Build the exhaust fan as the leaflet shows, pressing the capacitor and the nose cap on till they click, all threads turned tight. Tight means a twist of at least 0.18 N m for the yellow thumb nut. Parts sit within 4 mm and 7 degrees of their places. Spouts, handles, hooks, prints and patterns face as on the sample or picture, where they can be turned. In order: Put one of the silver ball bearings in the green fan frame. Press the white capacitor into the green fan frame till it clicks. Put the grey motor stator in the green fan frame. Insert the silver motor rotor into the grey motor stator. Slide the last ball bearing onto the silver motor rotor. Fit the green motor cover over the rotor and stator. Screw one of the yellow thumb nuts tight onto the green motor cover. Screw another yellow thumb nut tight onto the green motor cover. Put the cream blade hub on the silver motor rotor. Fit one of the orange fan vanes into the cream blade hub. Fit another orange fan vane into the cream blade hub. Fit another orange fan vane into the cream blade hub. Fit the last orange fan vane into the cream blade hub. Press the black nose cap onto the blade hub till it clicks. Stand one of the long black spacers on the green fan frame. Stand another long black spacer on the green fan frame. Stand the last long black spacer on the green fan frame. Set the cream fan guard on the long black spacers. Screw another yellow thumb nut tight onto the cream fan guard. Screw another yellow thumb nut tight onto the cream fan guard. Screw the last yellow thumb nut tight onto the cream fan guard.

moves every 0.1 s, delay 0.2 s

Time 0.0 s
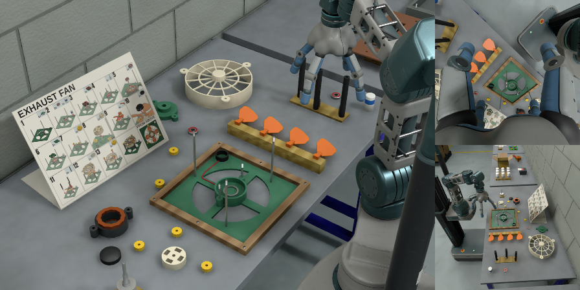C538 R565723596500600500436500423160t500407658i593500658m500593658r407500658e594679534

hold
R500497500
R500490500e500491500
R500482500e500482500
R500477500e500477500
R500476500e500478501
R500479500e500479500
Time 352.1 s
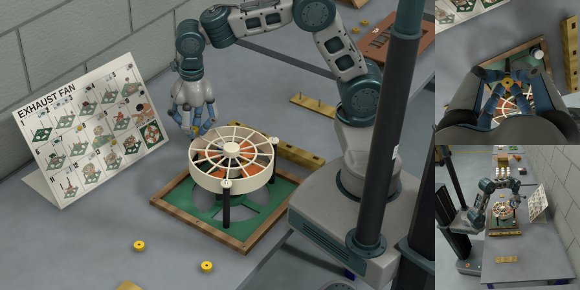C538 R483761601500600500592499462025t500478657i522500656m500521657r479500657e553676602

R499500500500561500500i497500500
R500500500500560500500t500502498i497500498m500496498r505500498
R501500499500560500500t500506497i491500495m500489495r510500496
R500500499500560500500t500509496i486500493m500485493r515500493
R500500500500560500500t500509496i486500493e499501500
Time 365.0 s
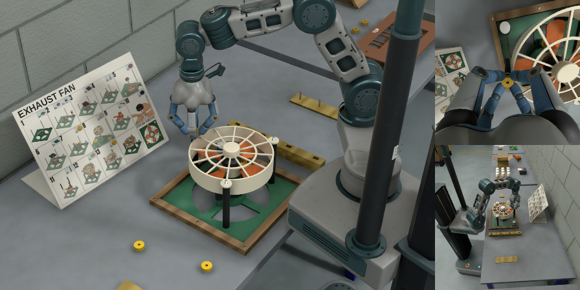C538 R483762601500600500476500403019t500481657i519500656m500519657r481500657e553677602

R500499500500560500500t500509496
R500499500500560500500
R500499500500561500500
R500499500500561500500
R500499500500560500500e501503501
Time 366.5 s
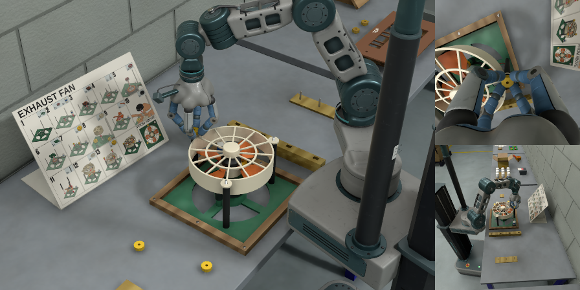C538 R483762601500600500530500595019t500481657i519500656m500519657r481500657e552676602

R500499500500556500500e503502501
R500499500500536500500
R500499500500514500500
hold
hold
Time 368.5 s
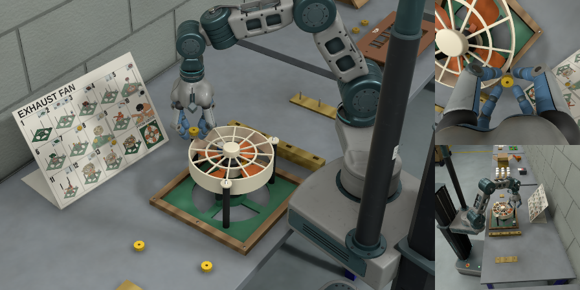C538 R483762601500600500413500550037t500472657i529500657m500528657r471500657e553676602

R500500500500440500500
R500500500500440500500e501503501
R500500500500440500500
R501500500500440500500
R500500500501440500500
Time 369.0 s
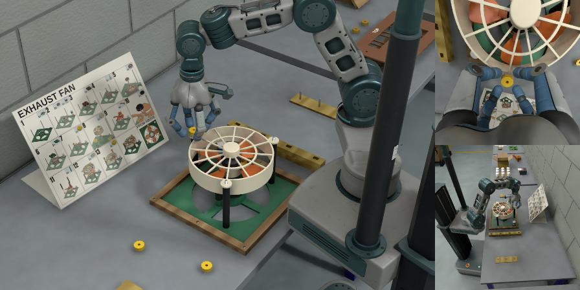C538 R483762601500600500411500455037t500472657i529500657m500528657r471500657e553676602

R500500500501440500500
R500500500500440500500
R500500500500440500500
R500500500500440500500
R500500500500440500500e501504501
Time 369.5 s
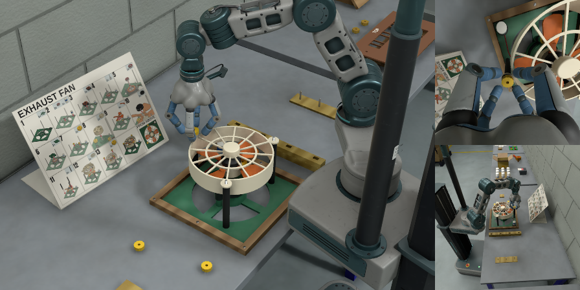C538 R483762601500600500500500400037t500472657i528500657m500528657r471500657e552676602

R500500500500439500500t500503500i497500500m500497500r504500500
R501500500500439500500t500503499i494500498m500494498r505500498
R500500500500444501500t500503500i496500500m500496500r503500500
R500500500500465501500t500506500i495500500m500495500r505500500
R501499500500486500500t500504499i494500498m500494498r506500498
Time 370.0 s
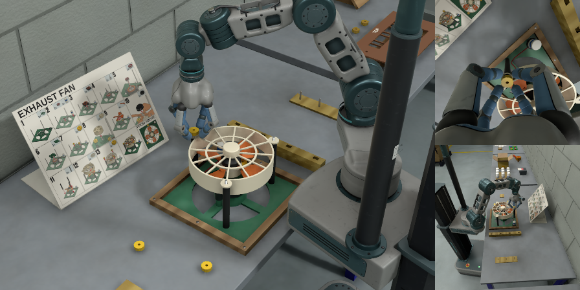C538 R483762601500600500593500463031t500474657i524500657m500524656r475500656e553677602

Rt500503501i497500501m500498501r502500501
R499500500500505500500t500503501i497500501m500497501r508500501
R500500500500526500500i498500501
R500500500500547500500t500505500i495500500m500496500r501500500
R500500500500558500500t500504498i494500497m500495498r505500497
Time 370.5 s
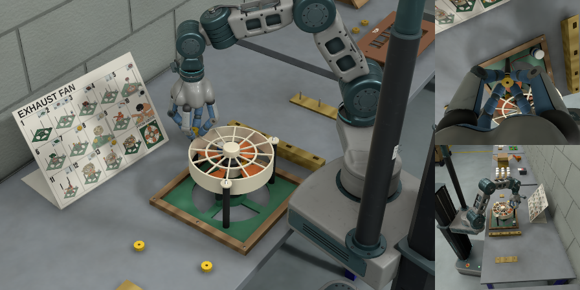C538 R483762601500600500595500468022t500480658i520500658m500521657r480500658e553676602

R500501500500560500500t500510495i485500492m500486493r515500492
R500501500500561500500t500515491i477500486m500478487r524500486e500504501
R500500500500561499500i476500486m500477486r524500486
R500499500500560500500m500478487
R500499500500560500500i477500487
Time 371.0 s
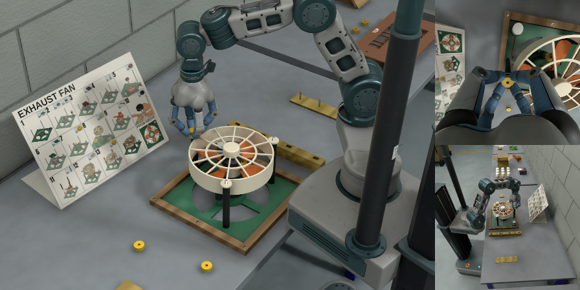C538 R483762601500600500519500402018t500482657i519500657m500519657r482500657e553676602

R500499500500561500500
R500499500500561500500
R500499500500560500500
R500499500500560500500
R500499500500561500500t500512494i480500489m500482490r520500489e500504501
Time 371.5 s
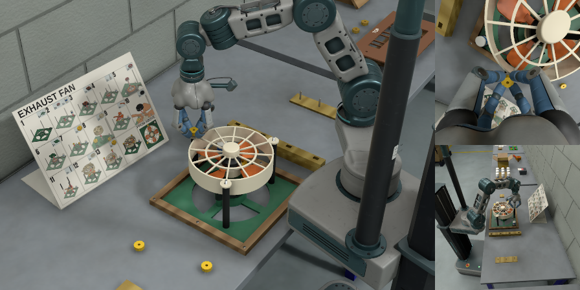C538 R483762601500600500421500439018t500482657i518500657m500518657r482500657e553676602

R500499500500557500500t500509495i484500491m500485492r516500491
R501499500499536500500t500511495i482500490m500483491r519500490
R500499500499514500500t500513494i479500489m500480489r521500488
Rt500514493i477500487m500478488r524500487
hold
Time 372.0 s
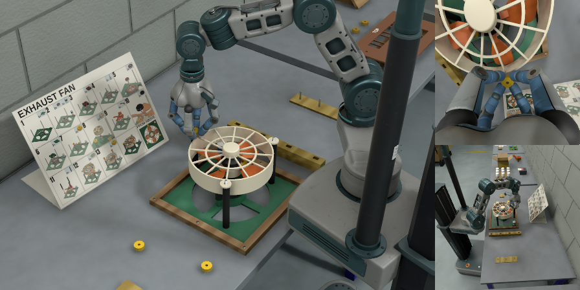C538 R484762601500600500402500521018t500481657i519500657m500519657r482500657e553677602

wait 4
R500498500
hold
hold
R500498500500526500500t500520488i468500479m500469480r532500478
R500498500500550500500t500522487i466500477m500467478r534500476
R500498500500560500500m500467477
R500498500500557500500r534500476
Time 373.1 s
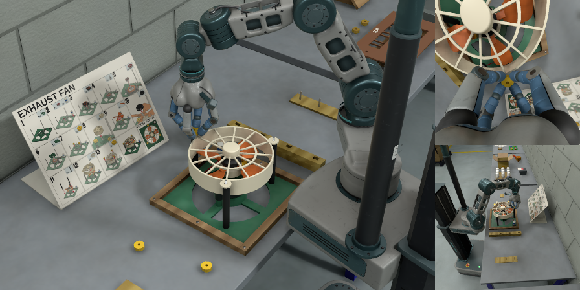C538 R484762601500600500406500533018t500482657i519500657m500518657r482500657e553677602

R500498500500537500500
R499498500500515500500
hold
hold
Rt500517491i473500484m500474484r527500483
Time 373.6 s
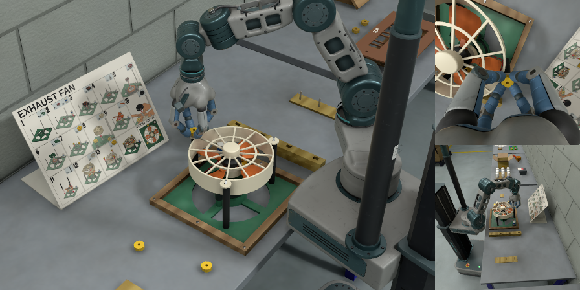C538 R484762601500600500453500588018t500482657i519500657m500518657r482500657e552676602

R500499500t500506497i490500495m500491495r510500495
Rt500499500i501500500m500501500r499500500
Rt500497500i503500500m500503500r497500500
R500499500500501500500t500495500i505500500m500505500r495500500
R500500500t500494500i506500500m500506500r494500500
hold
R500500500t500498500
R500492499i501500500m500501500r499500500
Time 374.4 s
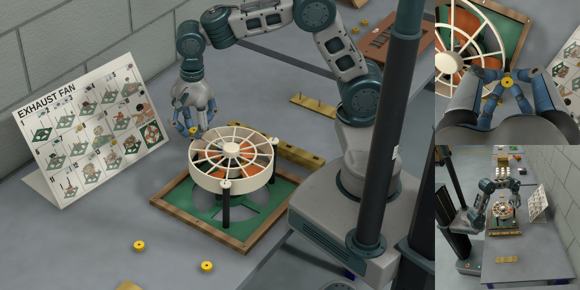C538 R483762601500600500454500589029t500476657i524500657m500524657r476500657e553676602

R499483497t500499500i501500500m500501500r499500500
R493481486
R487484474
R481494463
R479505458
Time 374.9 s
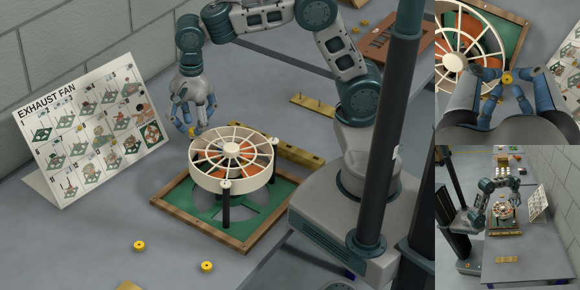C538 R482757598500600500454500589035t500473657i527500657m500527657r473500658e552675601

R478512455e474513482
R477516454
R478522455
R479528458
R480532460
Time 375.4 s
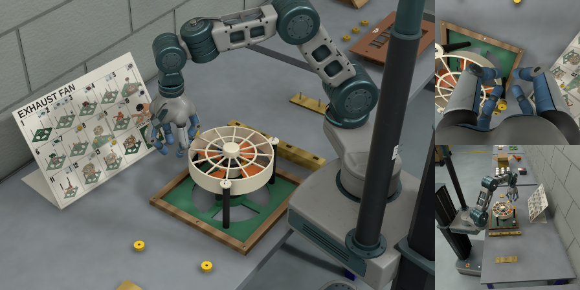C538 R470760574501600500454500589035t500473657i527500657m500527657r473500658e537681590

R481533461
R481533460
R480533460
R481533461
R481534462
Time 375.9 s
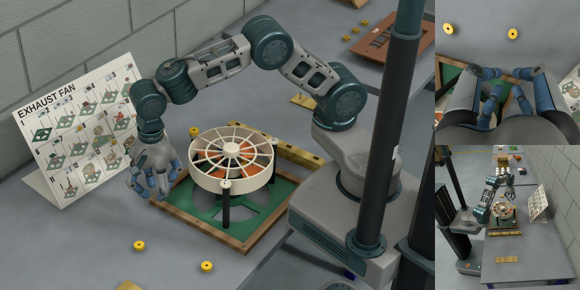C538 R461775554501600500454500589035t500473657i527500657m500527657r473500658e524689579

R484531469
R489526478e485521484
R495516489
hold
hold
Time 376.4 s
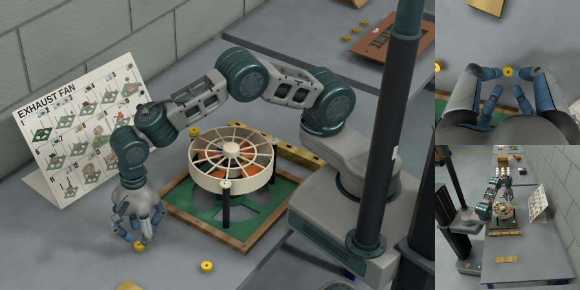C538 R452792537501600500454500589035t500473657i527500657m500527657r473500658e512701567

hold
R500500500
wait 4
R500500501
hold
hold
hold
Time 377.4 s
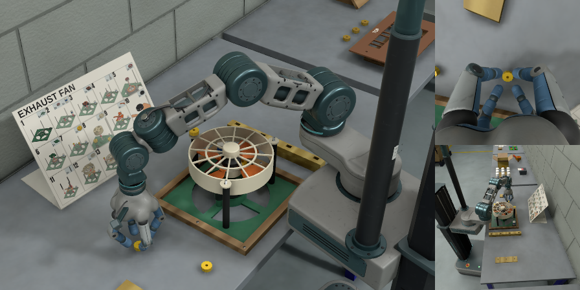C538 R452794536500600500454500589035t500473657i527500657m500527657r473500658e511702566

R500507500
R500513501
R500514501
R500511500
R501506500
hold
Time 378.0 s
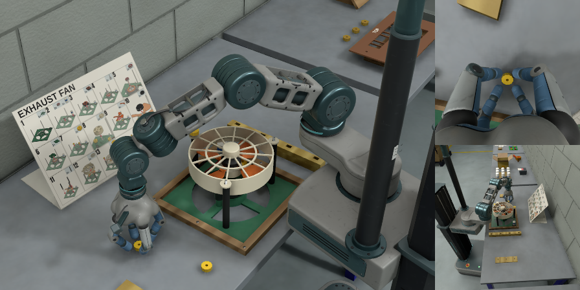C538 R451799536500600500454500589035t500473657i527500657m500527657r473500658e510704566

R500500500
hold
hold
hold
Rt500511500i488500500m500489500r512500500
hold
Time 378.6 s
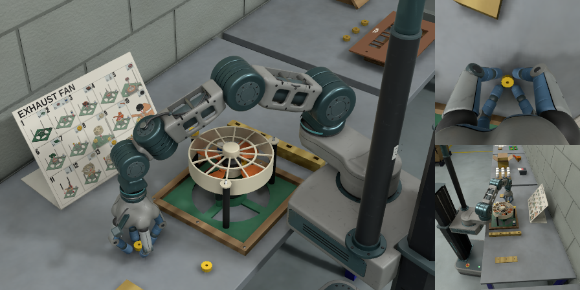C538 R452800536500600500454500589035t500473657i527500657m500527657r473500658e510705566

Rt500508500i492500500m500492500r505500500
Rt500502498i494500496m500495497r506500496
Rt500506495i487500492m500487492r514500492
Rt500511493i481500488m500481488r520500488
Ri481500490m500482490r519500490
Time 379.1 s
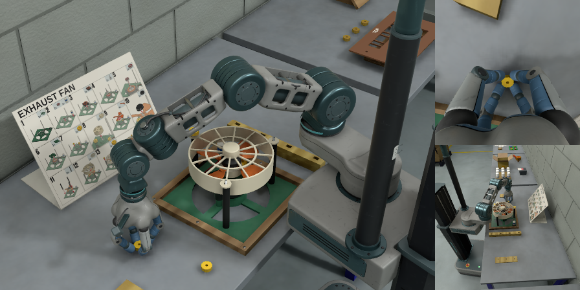C538 R452800536500600500454500589022t500480657i520500658m500520658r480500658e510704566

Rm500483491
Ri483500491
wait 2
R504488501500491500500
R508478503500480500500
R513474505500470500500
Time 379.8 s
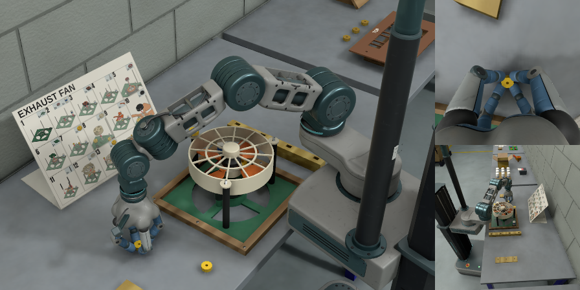C538 R452800536500600500454500589019t500481656i519500657m500519656r481500657e510705566

R516477506500463500500
R517479506500460500500
R517480505500459500500e518488509
R517481505500459499500
R517482506501459499500
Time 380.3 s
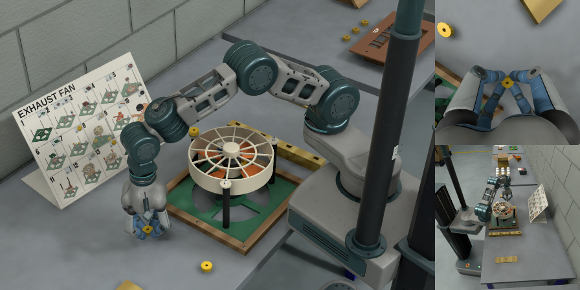C538 R459787539499600500411500545019t500481656i519500657m500519656r481500657e520695571

R517483506501459500500
R518484505500459500500
R518484506500459499500
R517484506500459499500
R516484506500459499500
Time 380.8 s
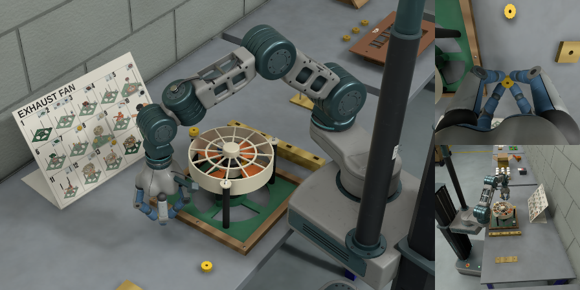C538 R468778542499600500404499471019t500481656i519500657m500519656r481500657e529687575

R517484506500459500500
R517485505501459500500e518492506
R517486505501459500500
R517486506500459500500
R517486506500459499500
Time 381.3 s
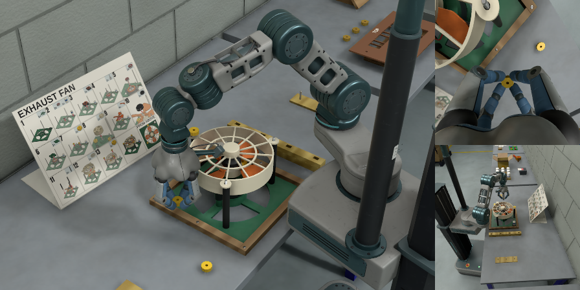C538 R476770544500600500444500417019t500481656i519500657m500519656r481500657e536682578

R517486506500459499500
R517487506500459500500
R517487506500459500500
R517487505501459500500
R517488505501459500500
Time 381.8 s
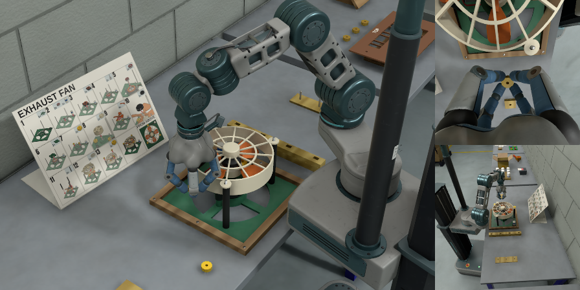C538 R485763548500600499516499401019t500481656i519500657m500519656r481500657e545677582

R517488506500459500500
R517488506500459499500
R517489506500459499500t500509496i482499491r518499491
R517491505500459500500
R517492506500460500500
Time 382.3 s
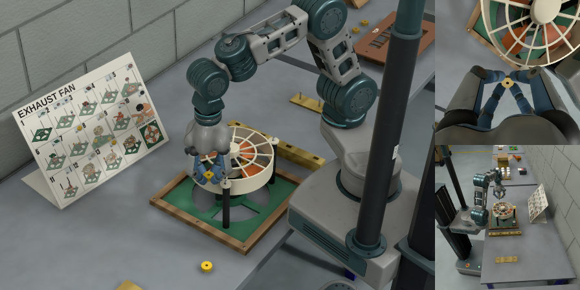C538 R495756551500600500579500439019t500481656i519500657m500519656r481500657e554672586

R516496505500463500500e515499505
R513500504500468500500i482499491r518499491
R509501503500480500500i482499491r518499491
Ri482499491r518499491
Ri482499491r518499491
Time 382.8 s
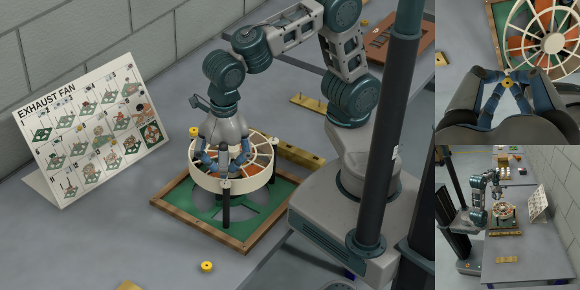C538 R503753553500600500600500504019t500481656i519500657m500519656r481500657e562670590

Ri482499491r518499491
Ri482499491r518499491
Ri482499491r518499491
Ri482498491r518498491
Ri482498491r518498491
R500501500i482498491r518498491
R500504500i482498491r518498491
R500508500i482498491r518498491
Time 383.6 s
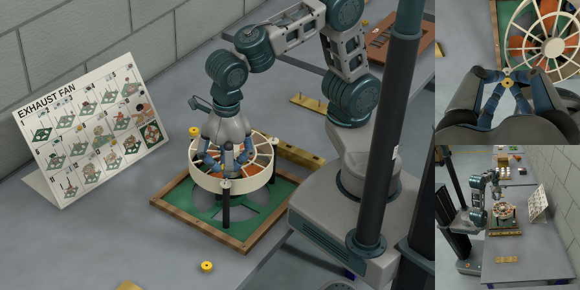C538 R504754554500600500599500510019t500481656i519500657m500519656r481500657e563669590

R500512500i482498491r518498491
R500515500i482498491r518498491
R500513500i482498491r518498491
R500508500i482498491r518498491
R500506500i482498491r518498491
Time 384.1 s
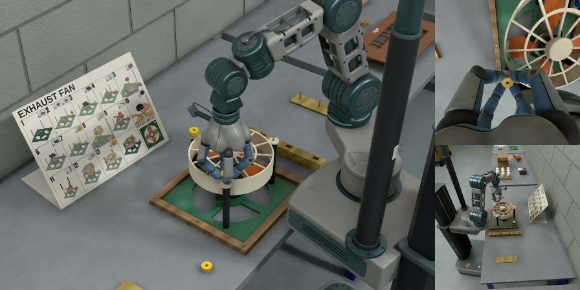C538 R504759554500600500599500510019t500481656i519500657m500519656r481500657e562670590

R500506500i482498491r518498491
R500504500i482498490r518498490
Ri483498491r518498490
Ri483498491r518498490
Ri483498491r518498490
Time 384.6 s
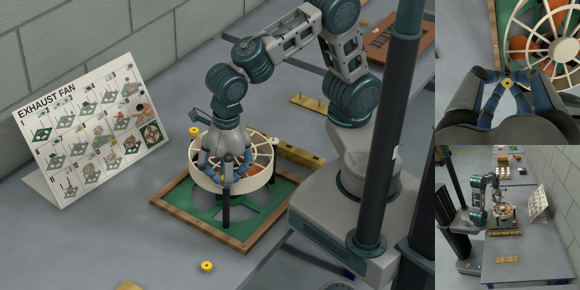C538 R504762553500600500599500510018t500481656i518500656m500519656r481500657e561670589

Ri483498490r518498490
Ri483498490r518498490
Ri483498491r518498490
Ri483498491r518498490
R500500500500503500500i484498492m500485492r517498491
R500499500500523500500t500507497i485498492m500486493r516498492
R500497500500545500500i485498493r515498492
R500497500500556500500i486498493m500487494r515498492
R500498500500559500500t500506497i486498493r515498492
R500498501500559500500i486498493m500488494r514498493
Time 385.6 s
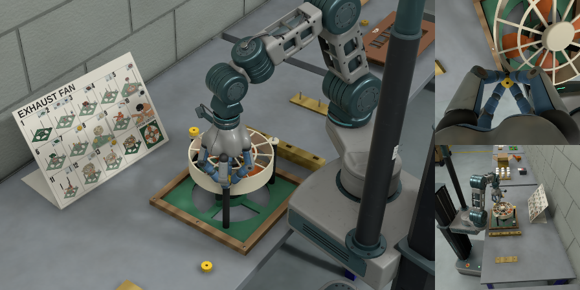C538 R504762553500600500597500477019t500481656i519500656m500519656r481500657e561670589

R500498501500559500500i486498493r514498493e502504498
R500498501500559500500i487498493r514498493
R500498500500558500500i487498493r514498493
R500498500500558499500i487498494r514498493
R500498501500559500500i487498493r514498493
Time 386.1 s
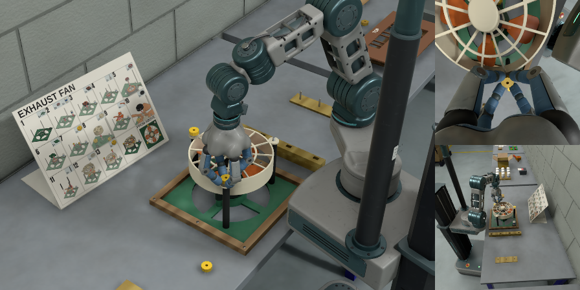C538 R504762553499600500526500404019t500481656i519500657m500519656r481500657e562672588

R500498501500559500500i487498493r514498493
R500498501500558500500i487497493r514497493e503504498
R500498501500558500500i487497493r514497493
R500498501500559500500i487497493r514497493
R500498500499559500500i487497493r514497493
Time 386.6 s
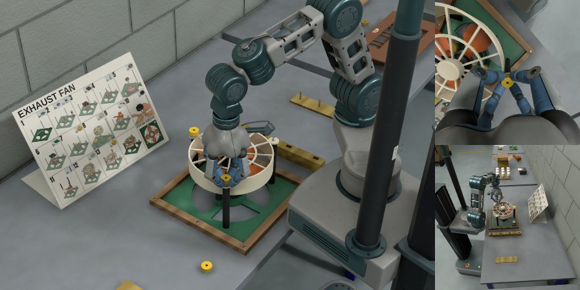C538 R504762553500600500421500438019t500481656i519500657m500519656r481500657e563673587

R500498500499559501500i487497493r514497493
R500498500500558500500i487497494r514497493
R500498500500558500500i487497494r514497493
R500498501500558500500i487497493r514497492e499497502
R500498501500559500500i487497493m500489494r514497492
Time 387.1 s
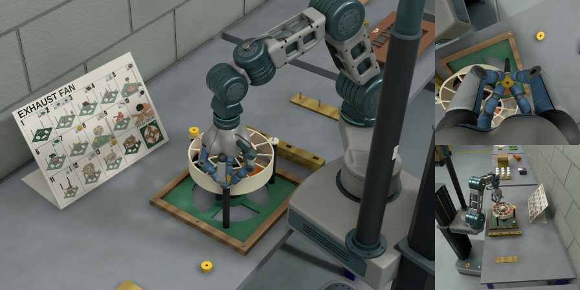C538 R504762553500600500408500540019t500481656i519500656m500519656r481500657e563674587

R500498500500559500500i487497493r514497493
R500498500500559501500i487497494r514497493
R500498500500558500500i487497494r514497493
R500498500500558500500i487497494r514497493
R500498500500559500500i487497494r514497493
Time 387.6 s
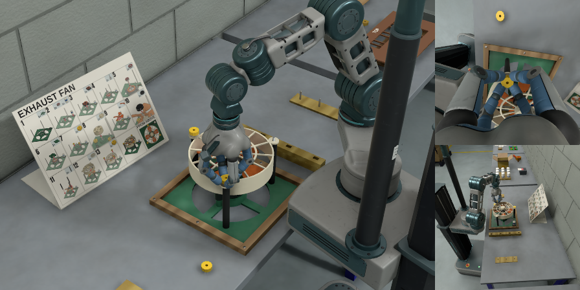C538 R504762553500600500481500598019t500481656i519500656m500519656r481500657e563673587

R500498500500555500500i487497494r514497493
R500498500500535500500i487497494r514497493
Ri487497494r514497493
Ri487497494r514497493
Ri487497493m500489495r514497493
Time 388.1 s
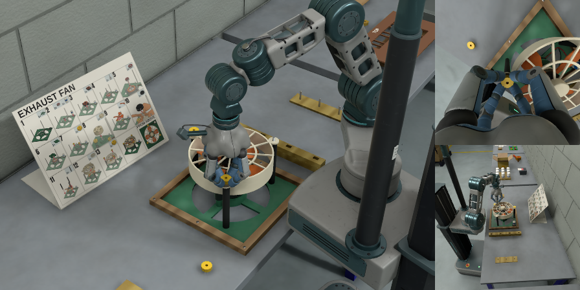C538 R504762553500600500569500573019t500481656i519500657m500519656r481500657e564674587

Rt500505498i490498495m500492496r511498495
Rt500502500i497499499m500497499r504499499
R500498500500496500500t500499500i501500500m500501500r499500500
R500498500500476500500t500497500i503500500m500503500r497500500
R500499500500454500500t500495499i505500499m500505499r495500499
R500500500500442500500t500492501i508500500m500507500r492500500
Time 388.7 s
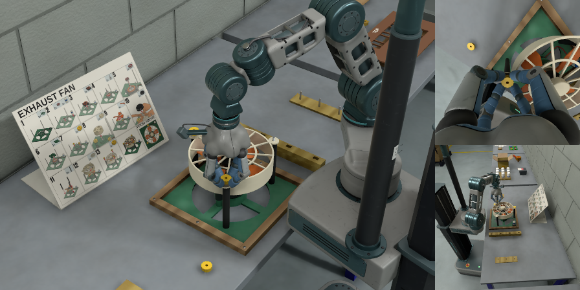C538 R504762553500600500564500577022t500480656i520500657m500521657r479500658e564674587

R500500501500440500500t500494501i507500500
R500500501500440500500m500504501r496500500
R501501500500440500500r499500500
R500500500500440500500
R500500500500440500500
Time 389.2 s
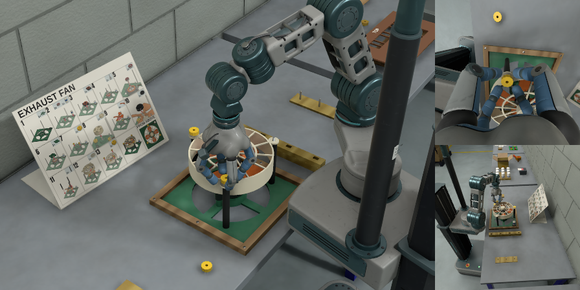C538 R504761554500600500465500594037t500472657i528500657m500528657r472500657e562672588

R500500500500440500500
R500500500500439500500
R500500500500439500500
R500500500500440500500
R500500500501440500500
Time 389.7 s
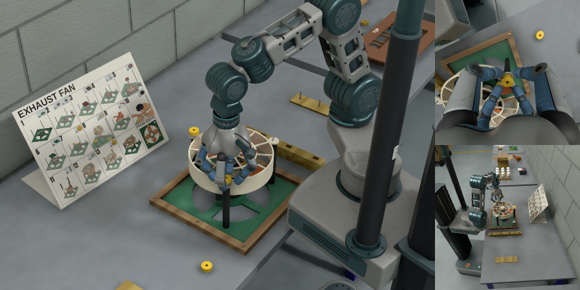C538 R504761554500600499400500499037t500472657i529500657m500528657r472500657e561670589

R500500500501440500500e500501499
R500499500500440500500
R501499500500440500500
R500500500500440500500
R500500500500440500500
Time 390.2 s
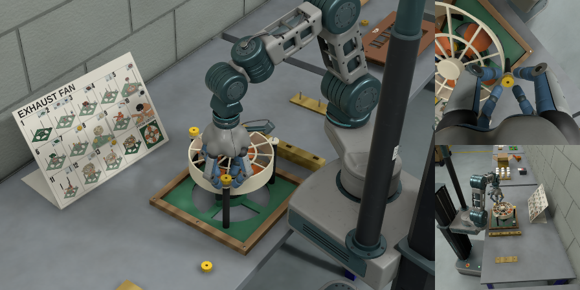C538 R504761554500600500446500416037t500472657i529500657m500528657r472500657e561670589

R500500500500440500500
R500500500500440500500
R500500500500440500500
R500500500500440501500
R500500500500440501500
